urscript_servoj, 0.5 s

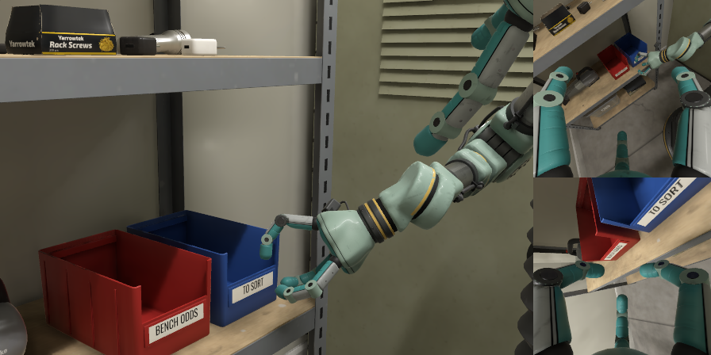R joints -1 50 -34 122 4 -68 -77, 468 -327 637, 84 -11 -53, -48 30 -83, 55, tips 0 -35 136, 31 18 137, -30 18 137. L joints 70 41 -53 142 -134 78 -71, 400 9 958, 36 -77 -54, -86 -49 14, 142, tips 0 82 147, 71 -41 147, -71 -41 147. Torso joints 218. Camera 574 461 953, -11 -97 -21, -99 11 1
servoj([-0.0204, 0.8684, -0.5939, 2.1350, 0.0682, -1.1945, -1.3499]) # right
rq_move(157) # right
set_thumb([0.000, -0.035, 0.136]) # right
set_index([0.031, 0.018, 0.137]) # right
set_middle([-0.030, 0.018, 0.137]) # right
servoj([1.2166, 0.7208, -0.9284, 2.4845, -2.3310, 1.3677, -1.2309]) # left
rq_move(0) # left
set_thumb([0.000, 0.082, 0.147]) # left
set_index([0.071, -0.041, 0.147]) # left
set_middle([-0.071, -0.041, 0.147]) # left
set_torso([0.218])

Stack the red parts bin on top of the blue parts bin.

servoj([0.3311, 0.4021, -0.5137, 1.8732, 0.4264, -1.9324, -1.3415]) # right
set_thumb([0.000, -0.036, 0.137]) # right
servoj([1.2165, 0.7209, -0.9278, 2.4864, -2.3313, 1.3678, -1.2298]) # left
